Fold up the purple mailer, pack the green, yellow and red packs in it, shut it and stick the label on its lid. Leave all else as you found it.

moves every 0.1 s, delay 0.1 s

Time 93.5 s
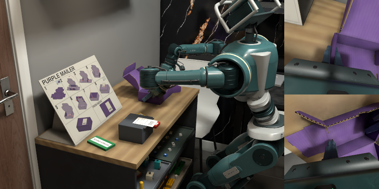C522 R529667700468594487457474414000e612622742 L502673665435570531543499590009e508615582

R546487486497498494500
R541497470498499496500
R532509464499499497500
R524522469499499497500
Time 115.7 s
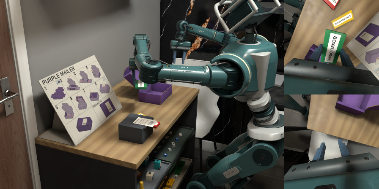C522 R553643729491598481401490493042e628613748 L500642642500600500400500504055e508601568

L523507548500514500500
L523511548501514500500
L522516546501513500500
L522520543500513500500
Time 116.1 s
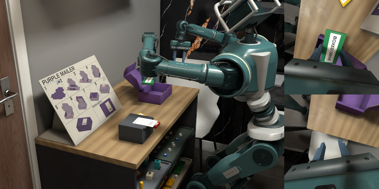C522 R553643729491598481401490493042e628613748 L510645663500600500403500524055e509602588

L519521538500512500500
L515518530501510500500
L508510516
L502504506
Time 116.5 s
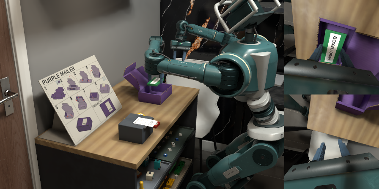C522 R553643729491598481401490493042e628613748 L519653679501600500409501541055e514606604

hold
L500500499500501500500
hold
L500499500
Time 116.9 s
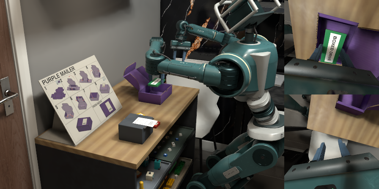C522 R553643729491598481401490493042e628613748 L519654680500600500409500542055e514606605

L500501500
L498513500500499500500
L497526499
L497532499500499500500
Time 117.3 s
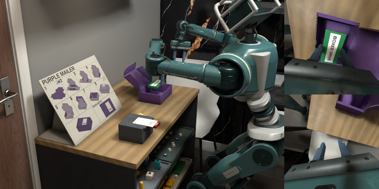C522 R553643729491598481401490493042e628613748 L519657680500600500409500542055e514607605

L498530499
L499525499
L500520500
L500516500
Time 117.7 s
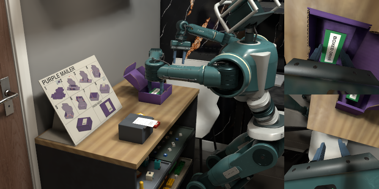C522 R553643729491598481401490493042e628613748 L518670680500600500409500541055e514614604

L500513500
L500507500
L500502500500500500513
hold
